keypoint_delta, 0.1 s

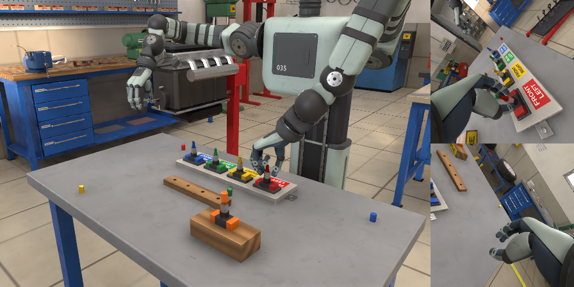R -230 257 1071, 1 100 0, -46 0 -89, 22, tips 12 22 104, 20 56 105, 5 57 105, -8 34 55. L 126 349 778, 1 100 1, 85 0 -53, 19, tips 13 -24 104, 20 -55 106, 6 -55 106, -8 -34 55. Base. Camera 411, 0 34 94, 100 0 0

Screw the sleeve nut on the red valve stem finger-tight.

Rt500499500i500500500m500500500r500500500 L500500500501501517499501481t500499500i500500500m500500500r500500500 B500500500
